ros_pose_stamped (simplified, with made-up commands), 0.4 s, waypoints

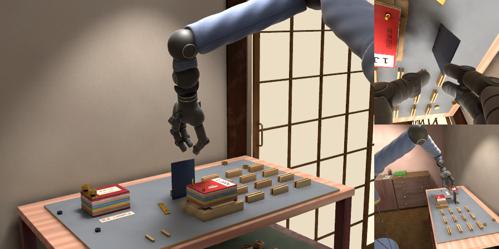R 614 -727 196, 3 -41 -91, 82 -52 26, 18, tips 0 -21 177, 15 20 178, -15 19 178. Base. Camera 377 673 552, 17 -97 -20, -99 -17 -2
pose: {position: {x: 0.6138, y: -0.7273, z: 0.1955}, orientation: {x: 0.866, y: 0.452, z: -0.084, w: 0.194}}
gripper: {position: 0.0184}
thumb: {thumb_x: 0.0000, thumb_y: -0.0213, thumb_z: 0.1766}
index: {index_x: 0.0152, index_y: 0.0198, index_z: 0.1781}
middle: {middle_x: -0.0152, middle_y: 0.0194, middle_z: 0.1783}
base: {forward: 0.0000, left: 0.0000, turn_left: 0.000}

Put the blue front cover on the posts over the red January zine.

pose: {position: {x: 0.6525, y: -0.7380, z: 0.1902}, orientation: {x: 0.894, y: 0.387, z: -0.183, w: 0.128}}
gripper: {position: 0.0188}
thumb: {thumb_x: 0.0000, thumb_y: -0.0215, thumb_z: 0.1766}
middle: {middle_x: -0.0152, middle_y: 0.0200, middle_z: 0.1783}
base: {forward: -0.0001, left: 0.0000, turn_left: 0.000}
